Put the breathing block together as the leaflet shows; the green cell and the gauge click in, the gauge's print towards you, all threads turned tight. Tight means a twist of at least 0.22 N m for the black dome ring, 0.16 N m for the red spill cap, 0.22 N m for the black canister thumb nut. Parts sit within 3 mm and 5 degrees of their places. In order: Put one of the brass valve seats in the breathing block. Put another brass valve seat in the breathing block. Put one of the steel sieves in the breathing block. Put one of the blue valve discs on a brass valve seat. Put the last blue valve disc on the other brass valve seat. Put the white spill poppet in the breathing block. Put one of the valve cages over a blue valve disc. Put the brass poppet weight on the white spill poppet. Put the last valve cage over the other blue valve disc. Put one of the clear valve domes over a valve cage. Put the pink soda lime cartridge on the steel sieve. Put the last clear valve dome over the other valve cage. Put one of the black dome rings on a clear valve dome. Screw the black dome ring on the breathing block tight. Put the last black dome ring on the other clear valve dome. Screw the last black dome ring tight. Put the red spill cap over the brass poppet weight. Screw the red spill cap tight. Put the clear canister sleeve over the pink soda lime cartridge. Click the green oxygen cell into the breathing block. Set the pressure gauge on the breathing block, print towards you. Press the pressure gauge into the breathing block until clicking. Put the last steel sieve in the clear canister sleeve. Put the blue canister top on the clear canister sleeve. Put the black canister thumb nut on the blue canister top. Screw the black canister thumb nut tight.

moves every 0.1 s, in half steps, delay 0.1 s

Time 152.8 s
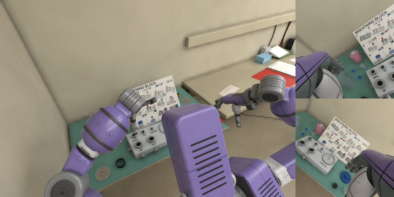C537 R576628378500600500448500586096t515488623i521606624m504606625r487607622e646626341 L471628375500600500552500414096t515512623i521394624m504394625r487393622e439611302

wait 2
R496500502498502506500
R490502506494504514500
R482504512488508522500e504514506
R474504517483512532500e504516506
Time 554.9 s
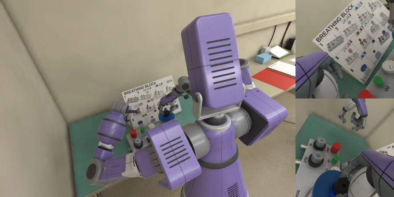C537 R519678445501600499400501504028t516526624i524569626m507568625r490541557e613608445 L461674425500600500505500400019t517477607i517430608m506456574r490460566e441659338

R502502500500578500500
R500500500500586500500
R500500500500596500500e450516515
R500500500502604500500
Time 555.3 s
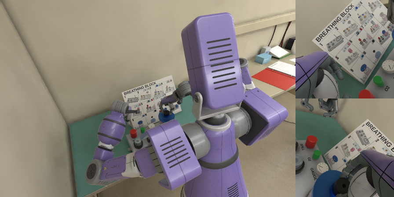C537 R519678445500600498416501555028t515525624i524569626m507568625r490542556e611609445 L461674425500600500505500400019t517477607i517430608m506456574r490460566e441659338

R500500500502606500500e408510516
R500500500500604500500
R500502502500604500500t501511498i499493499r500501499e400514502
R500500500500580498500t501505499i500497499m500498499r500501500
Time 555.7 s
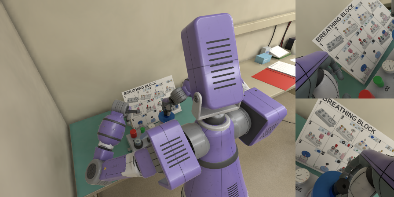C537 R519678445498600499474500596028t515524624i524568625m507567625r490542556e595612448 L461674425500600500505500400019t517477607i517430608m506456574r490460566e441660338

R500500500500544498500t501501500i500501500m500501500r500499500
Rt501500500i500502500m500502500r500499501
R500500500500496500500t501499500i500503500m500502500
R500500500500462500500t501499500i500503500m500503500
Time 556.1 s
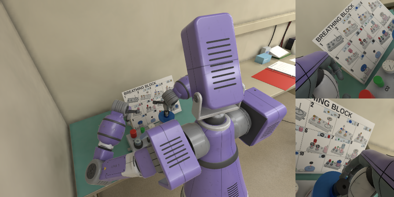C537 R519678445498600500511500599031t514523624i524569625m507569625r490542556e585614448 L461674425500600500505500400019t517477607i517430608m506456574r490460566e441659338

R500502500500420500500t501497500i500504500m500504500e572484501
R502502500500394500500t501496500i500505500m500505500r500499504
R502500500500388500500t500497500r500499505e606484490
R502498500500386500500i499502500r500499506
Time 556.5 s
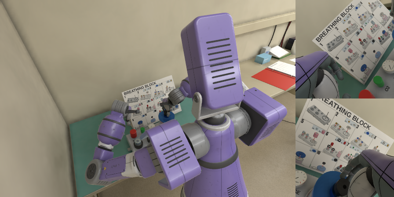C537 R518679445499600499466500594038t515520624i524574625m507573625r490542558e597612448 L461674425500600500505500400019t517477607i517430608m506456574r490460566e441659338

R500498500498386500500r500499505
R500500502498398502500r500499504e550468485
R500498502498418504500
R500498502500430502500
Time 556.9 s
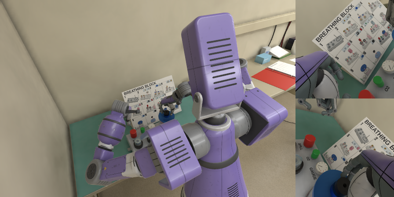C537 R519679445501600498410502544042t515518624i523576625m507575625r490540565e612608445 L461674425500600500505500400019t517477607i517430608m506456574r490460566e441659338

R498498502500434502500
R498498504500434502500e498524504
R498500502500434500500e500558508
R500502500500430500500e492578508
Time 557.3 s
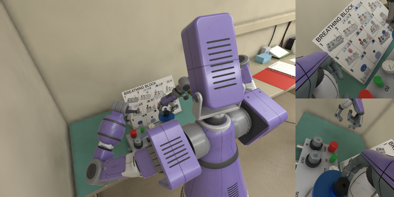C537 R519678446500600499400500498042t515518624i523576625m507575625r490540566e613606445 L461674425500600500505500400019t517477607i517430608m506456574r490460566e441659338

R500500500500418500500e472574509
R500500500500400500500
R498502500498390500500
R498500500498384500500
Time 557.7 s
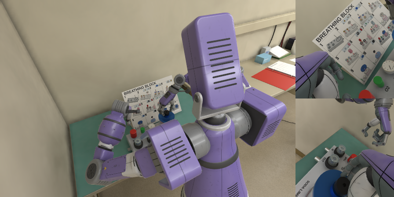C537 R519679446502600499417501444042t515518624i523576625m507575625r490540566e607620446 L461674425500600500505500400019t517477607i517430608m506456574r490460566e441659338

R498500500500384500500e390506506
R498500498502384500500t500501500i500499500m500499500e388490500
R498500500502410500500t500505500i500495500m500495500
R498498500502444498500
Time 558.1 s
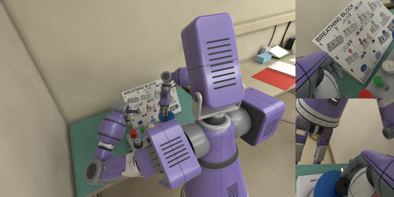C537 R519679446501600499483499402042t515518624i523576625m507575625r490540566e587622448 L461674425500600500505500400019t517477607i517430608m506456574r490460566e441659338

R502500502502474498500t500505500i500495500m500495500e474490497
Rt500504500i500495500m500495500
Rt500504500i500499500m500501500
Rt499500500i500498500m500499500
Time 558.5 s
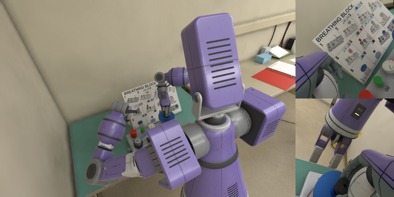C537 R518678445501600500509500400031t515524624i524571626m507570626r490540566e579621447 L461674425500600500505500400019t517477607i517430608m506456574r490460566e441659338

R500502502502502500500t500505499i500496499m500496499
R500502502502530500500t501509498i499493498m500493498r500500498
R502502502502570500500t501512497i499492498m500492497r500500497
R502500502500598500500r500500497e592498506
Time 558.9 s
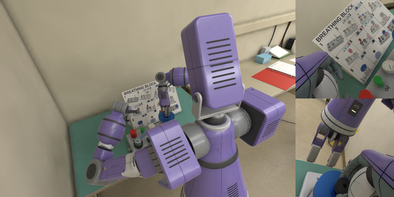C537 R518678445502600500497500400029t515526624i524570625m507570625r490540564e581621447 L461674425500600500505500400019t517477607i517430608m506456574r490460566e441659338

R502500504500606500500r500500497
R500500502500606500500r500500497
R500500502500606502500r500500497e594482490
R500500502500606502500t502511497r500501497
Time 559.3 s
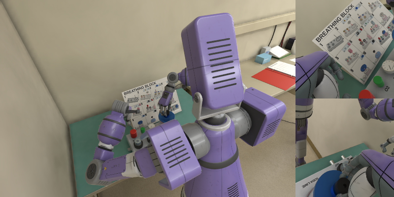C537 R519679445502600500432501427029t515526624i524570625m507569625r490540560e599621448 L461674425500600500505500400019t517477607i517430608m506456574r490460566e441659338

R500500502500606502500e568456487
R500500502500592502500e542446487
R500500502500580502500m499494499r500501498
R500500502500570502500e508456494
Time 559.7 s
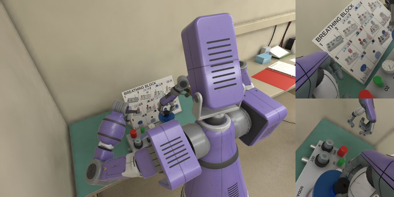C537 R519679445501600499401501487029t516526624i524570625m507569625r490541558e612612445 L461674425500600500505500400019t517477607i517430608m506456574r490460566e441660338

R500500500500570500500
R500500500500574500500r500501499
R500500500500580500500
R500500502500588500500
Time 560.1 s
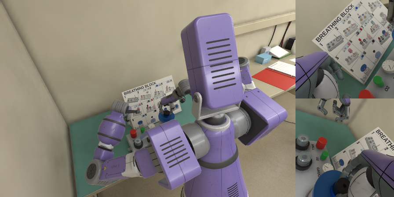C537 R519679445500600498407501536028t516525624i524569625m506568625r490542556e613607445 L461674425500600500505500400019t517477607i517430608m506456574r490460566e441660338

R498500502500598500500e446516513
R498500502500604500500
R498500502502604500500e408508512
R498500502502606500500
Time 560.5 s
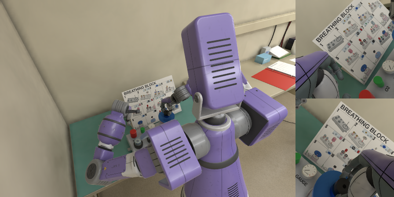C537 R519679445499600498450501587028t516525624i524569625m506568625r490543556e604611447 L461674425500600500505500400019t517477607i517430608m506456574r490460566e441659338

R498500502502604500500t500511498i499495499m500497499e400514504
R498500502500576500500t500505499i500498499m500499499
R500500502500540498500t501500500i500501500m500501500
R502500502500510498500t502499500i500502500m500501500
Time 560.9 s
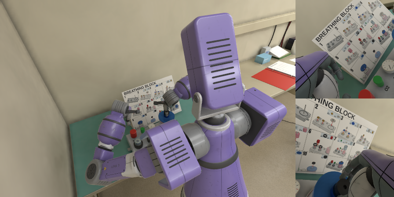C537 R518679445498600500508500600030t513523624i524568625m506568625r490543556e586614448 L461674425500600500505500400019t517477607i517430608m506456574r490460566e441660338

R502500500498494498500t502499500i500503500m500502500
R500502500498460500500t502499500i500503500m500503500
R500502500498420500500t501497500i500505500m500505500r500500501e574482501
R502500500500394500500t501496500m500505500r500498505
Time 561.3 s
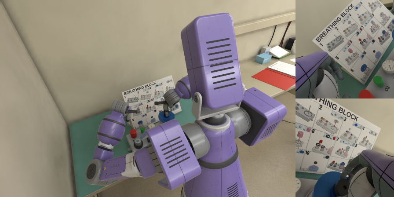C537 R518679445498600499492500600035t515521624i524571625m506571625r490543556e587614448 L461674425500600500505500400019t517477607i517430608m506456574r490460566e441659338

R504498500500388500500t500497500r500497506e606484490
R502500500500388500500t500499500i500501500r500498506
R500500500498390502500r500500505e576480482
R500500500498402502500e548466485
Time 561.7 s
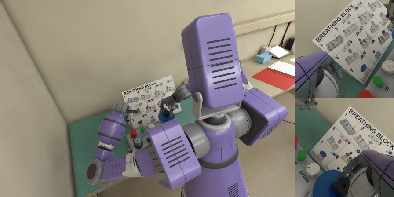C537 R519679445500600499425501566042t515518624i524575625m506575625r490540563e606610447 L461674425500600500505500400019t517477607i517430608m506456574r490460566e441660338

R500498502498420502500m501500500r500500502
R500498502500430502500r500500501
R498498504500436502500r500500501
R498498504500434502500e498516502
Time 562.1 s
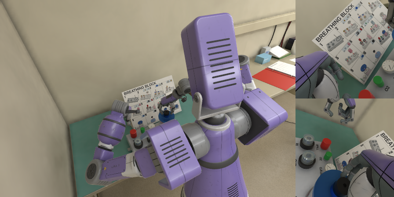C537 R519679445501600499401501516042t515518624i524575625m507575625r490540565e612605444 L461674425500600500505500400019t517477607i517430608m506456574r490460566e441660338

R498500502500434500500
R500500500500436500500
R500502498498422500500
R500500500498404500500
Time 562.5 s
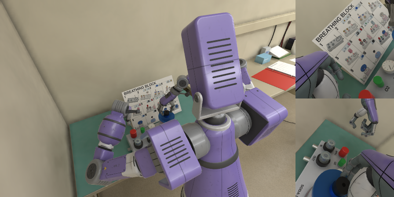C537 R519679446501600499404501470042t515518624i524575625m507575625r490540566e611610445 L461674425500600500505500400019t517477607i517430608m506456574r490460566e441659338

R498500500500392502500
R498500500500388502500e408524512
R498500498500386500500
R498500498500386500500
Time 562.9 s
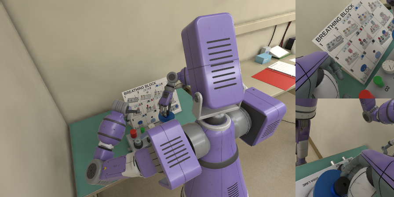C537 R519679446501600499450500413042t515518624i524575625m507575625r490540566e598618448 L461674426500600500505500400019t517477607i517430608m506456574r490460566e441659338

R498500500502388500500e392500492
R500500500502390498500t500501500m500499500
R500500500504410498500t500505500i500496500m500495500
R500502500502444498500
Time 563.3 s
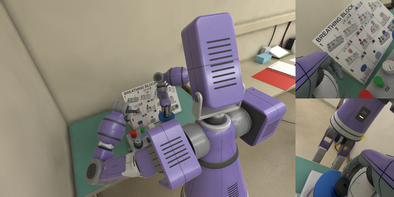C537 R518678445501600499525499403041t515519624i524575625m507574625r490540566e577619446 L461674425500600500505500400019t517477607i517430608m506456574r490460566e441659338

R500500502502474498500t500504500i500496500m500495500
Rt500504500i500496500m500495500
R500500502502498500500i500496500m500501500
Rt499504500i500501500m500501500
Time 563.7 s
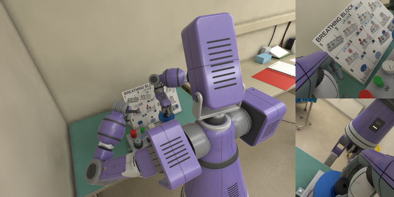C537 R518678445502600500542499409031t515524624i524570625m507570626r490540566e571619445 L461674425500600500505500400019t517477607i517430608m506456574r490460566e441659338

R500500504502502500500t500503499i499499500m500497499
R502502502502532500500t501512497i499493498m499491497r500500498e522496508
R502502502500574500500t502520494i498487497m499486496r500500497
R502500502500604500500t503526491i498485496m499484494r500500497e586500516
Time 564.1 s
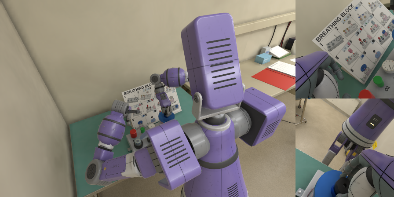C537 R518679446502600501529501404029t515526624i524570625m506570625r490540565e573619445 L461674425500600500505500400019t517477607i517430608m506456574r490460566e441659338

R502500502500614500500t503529490i498484496m500483494r500500497
R502500502500612500500t504532487i498482495m500482493r500500497e608492506
R502500502500614502500r500500497
R502500502500616502500r500500497e606480492
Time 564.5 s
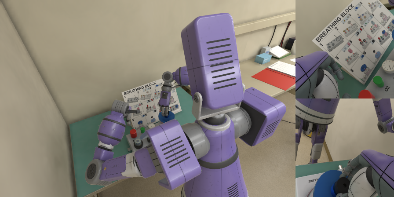C537 R518679446502600500454501411027t515527624i524569625m507569625r490540561e591619448 L461674425500600500505500400019t517477607i517430608m506456574r490460566e441660338

R502500502500614502500r500501497
R500500502500604502500e568456485
R500500502500586502500e540444487
R500500502500574500500t507532487r500501498
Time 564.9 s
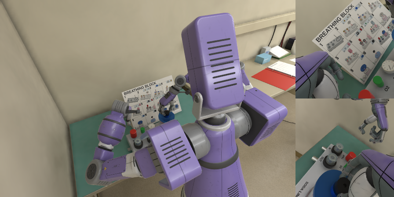C537 R519679445501600499406501466027t513527624i524569625m507569625r490541558e609613446 L461674425500600500505500400019t517477607i517430608m506456574r490460566e441659338

R500500502498566502500
R500500502500554502500
R500500502500544500500
R500500502500540500500e496484498
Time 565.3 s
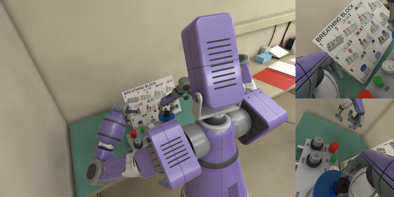C537 R519679445500600499400500507027t514527624i524569625m507569625r490542556e612603444 L461674425500600500505500400019t517477607i517430608m506456574r490460566e441659338

R500500502500538500500
R500500502500540500500
R500500502500536500500t509533487r500501500
R500500504500526500500
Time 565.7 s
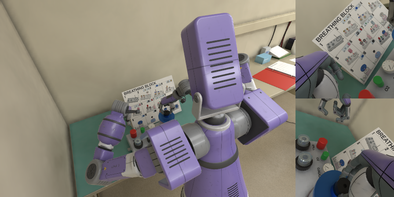C537 R519679445500600498405500532027t511527624i524568625m508569625r490542556e612602444 L461674425500600500505500400019t517477607i517430608m506456574r490460566e441660338

R500500504500518500500t512533487
R500500504500516500500
R500500502500498500500
hold
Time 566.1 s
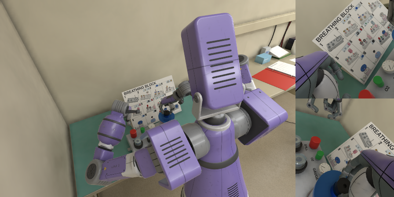C537 R519679445499600498410500543027t512527624i525568625m508569625r490543556e611604445 L461674425500600500505500400019t517477607i517430608m506456574r490460566e441660338

Rt512533486m498481492
R500500500
hold
Rt510528490i497487496m498485494
Rt504511498i499495499m499494499
Rt500499500i500501500m501500500
Rt500499500m501501500
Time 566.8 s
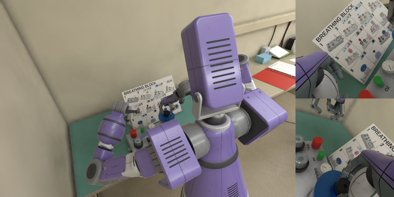C537 R519679445499600498408500539028t513525624i524569625m506569626r490543556e612604445 L461674425500600500505500400019t517477607i517430608m506456574r490460566e441660338

Rt500499500i500502500m500502500
Rt501499500i500502500m500502500
Rt501495500i500505500m500504500r500499501
Rt502492500i500506500m500505500r500498505
Rt502495500i499504500m499503500r500499505
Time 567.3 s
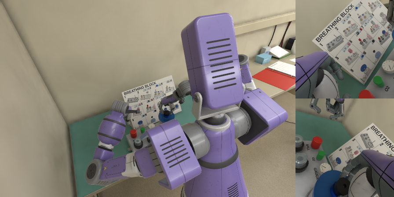C537 R519679445500600498408500539035t513522624i525572625m507573626r490543556e612604445 L461674425500600500505500400019t517477607i517430608m506456574r490460566e441660338

Ri499501500r500499505
Rr500499505
R500500500500498500500t500501500r500499505
R500500500500494500500
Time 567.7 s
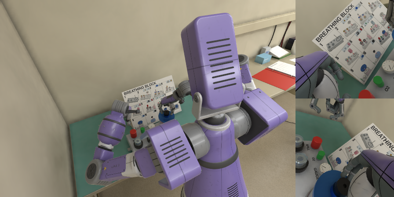C537 R519679445500600498408500539043t515517624i524576625m506576626r490541563e612604445 L461674425500600500505500400019t517477607i517430608m506456574r490460566e441660338

R500500502500492500500
R500500502500492500500t500502500i500498500m500497499
R500500500500488500500t500504500i500495500m500494499
R500500500500482500500t500504500m500495500
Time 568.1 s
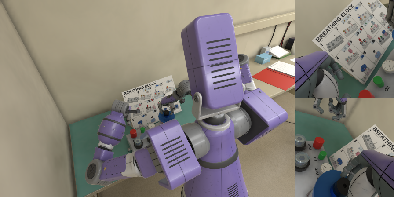C537 R519679445500600498406500535042t515519624i524575625m506575625r490540566e612603444 L461674425500600500505500400019t517477607i517430608m506456574r490460566e441660338

R500500500500486500500t500504500i500495500m500496500
Rt500504500i500495500m500496500
Ri500499500m500498500
Rt500501500i500501500m500501500
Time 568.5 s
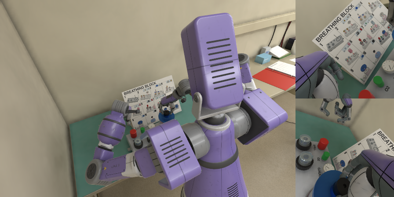C537 R519679445500600498404500527031t515523624i524570626m506569625r490540566e612602444 L461674425500600500505500400019t517477607i517430608m506456574r490460566e441660338

Rt500505499i499496499m500497499
R500500500500510500500t501516496i499490498m500491497r500500498
R500500500500522500500t503528491i498484496m499485495r500500497
R502500500500528500500t504534487i498481494m499483493r500500497
R502500500500530500500t506533487r500500497e494504502
